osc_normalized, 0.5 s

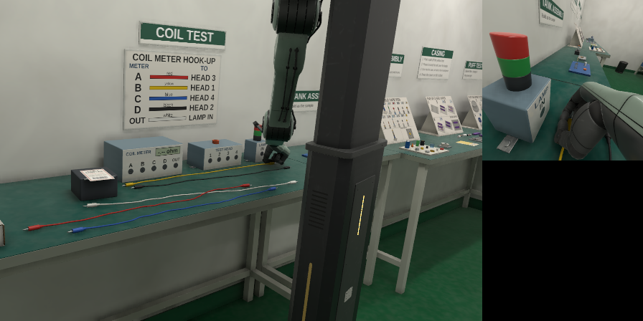R 494 -598 3, 44 -11 -89, -24 -97 0, 0, tips 23 47 128, 25 62 130, 8 53 81, -13 50 72. Base. Camera -566 1074 510, 57 -78 -25, -79 -60 8

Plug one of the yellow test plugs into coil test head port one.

[-0.124, 0.020, 0.001, 0.000, 0.000, 0.000, 1.00, 0.000, 0.000, 0.000, 0.000, 0.000, 0.000, 0.000, 0.004, -0.024, 0.000, 0.006, -0.015, 0.000, 0.000, 0.000]
